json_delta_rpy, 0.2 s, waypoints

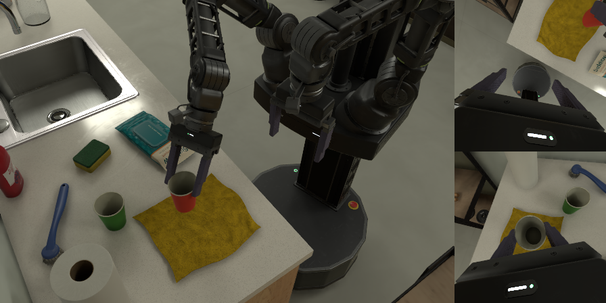R 650 -40 163, 53 11 -84, 19 -98 -1, 64. L 446 125 256, 0 0 -100, 0 -100 0, 110. Camera 1019 411 917, -51 -43 -74, -65 76 0

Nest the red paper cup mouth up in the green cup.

{"right": {"position": {"x": 33.8, "y": -40.5, "z": 9.4}, "rotation": {"roll": -0.4, "pitch": -0.3, "yaw": -5.7}, "grip": 0.58}, "left": {"position": {"x": -0.1, "y": 0.1, "z": 0.4}, "rotation": {"roll": 0.0, "pitch": -0.1, "yaw": 0.0}}}
